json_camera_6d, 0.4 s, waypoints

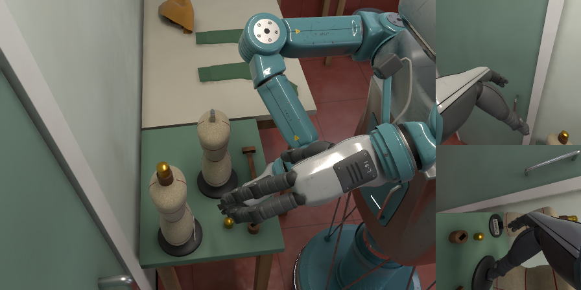R 62 128 965, -30 22 93, -83 42 -37, 96, tips 15 -12 123, 24 106 124, 7 106 125. L 55 41 487, -61 13 78, 66 -45 60, 96, tips 15 12 123, 21 -106 124, 4 -106 125. Base. Camera 967, -4 -62 -78
{"right": {"position": [0.062, 0.128, 0.965], "rotation": [0.472, 0.880, -0.058, -0.827, 0.419, -0.374], "gripper": 0.096, "thumb": [0.015, -0.012, 0.123], "index": [0.024, 0.106, 0.124], "middle": [0.007, 0.106, 0.125]}, "left": {"position": [0.055, 0.041, 0.487], "rotation": [-0.430, -0.882, -0.192, 0.662, -0.453, 0.597], "gripper": 0.096, "thumb": [0.015, 0.012, 0.123], "index": [0.021, -0.106, 0.124], "middle": [0.004, -0.106, 0.125]}, "base": [0.000, 0.000, 0.000]}

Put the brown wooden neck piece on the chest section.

{"right": {"position": [0.113, 0.203, 0.999], "rotation": [0.594, 0.804, 0.027, -0.683, 0.522, -0.511], "gripper": 0.096, "thumb": [0.015, -0.012, 0.123], "index": [0.024, 0.106, 0.124], "middle": [0.007, 0.106, 0.125]}, "left": {"position": [0.056, 0.041, 0.487], "rotation": [-0.430, -0.882, -0.192, 0.662, -0.453, 0.597], "gripper": 0.096, "thumb": [0.015, 0.012, 0.123], "index": [0.021, -0.106, 0.124], "middle": [0.004, -0.106, 0.125]}, "base": [0.000, 0.000, 0.000]}
